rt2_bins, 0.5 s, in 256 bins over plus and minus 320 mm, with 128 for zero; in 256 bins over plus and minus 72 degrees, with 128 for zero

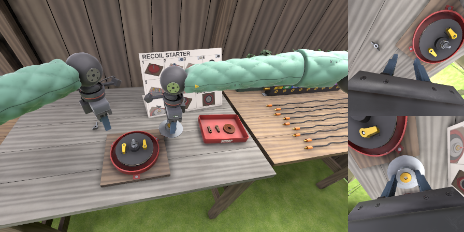R 708 67 92, -1 0 -100, 100 0 -1, 48. L 724 313 131, -1 -1 -100, -89 -46 1, 44. Base. Camera 301 167 560, 69 -18 -70, -20 -98 6

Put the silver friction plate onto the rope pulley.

0 113 170 144 128 128 128 166 161 155 107 128 128 188 154 128 128 128
